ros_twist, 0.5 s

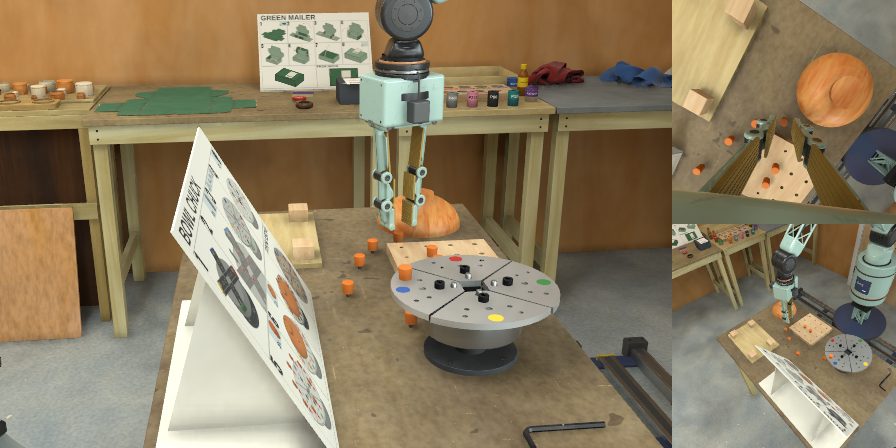R 863 -33 60, 0 0 -100, -93 -38 0, 32. Base. Camera 1117 1251 507, -11 -94 -34, -99 11 -1

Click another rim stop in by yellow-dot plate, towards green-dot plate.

twist: {linear: {x: -0.002, y: -0.001, z: -0.038}, angular: {x: 0.00, y: 0.00, z: 0.00}}
gripper: {position: 0.032}
cmd_vel: {linear: {x: 0.000, y: 0.000}, angular: {z: 0.000}}
